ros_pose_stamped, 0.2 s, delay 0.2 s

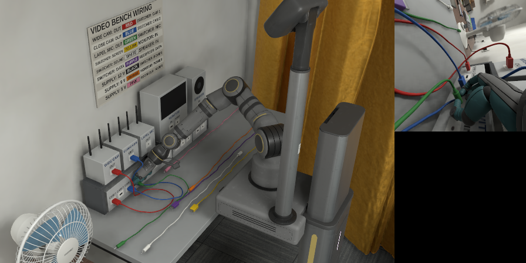R 540 156 35, 48 3 -88, 8 99 8, 4, tips 15 28 90, 15 52 92, 5 36 59. Base. Camera -455 1284 1174, 46 -72 -52, -84 -54 0
pose: {position: {x: 0.5404, y: 0.1562, z: 0.0354}, orientation: {x: 0.050, y: 0.968, z: 0.027, w: 0.245}}
gripper: {position: 0.0036}
thumb: {thumb_x: 0.0151, thumb_y: 0.0278, thumb_z: 0.0897}
index: {index_x: 0.0149, index_y: 0.0518, index_z: 0.0918}
middle: {middle_x: 0.0054, middle_y: 0.0362, middle_z: 0.0590}
base: {forward: 0.0000, left: 0.0000, turn_left: 0.000}

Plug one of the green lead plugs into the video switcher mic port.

pose: {position: {x: 0.5305, y: 0.1563, z: 0.0434}, orientation: {x: 0.050, y: 0.968, z: 0.027, w: 0.243}}
gripper: {position: 0.0125}
thumb: {thumb_x: 0.0136, thumb_y: 0.0220, thumb_z: 0.0903}
index: {index_x: 0.0139, index_y: 0.0571, index_z: 0.0909}
middle: {middle_x: 0.0054, middle_y: 0.0371, middle_z: 0.0646}
base: {forward: -0.0002, left: 0.0002, turn_left: 0.000}
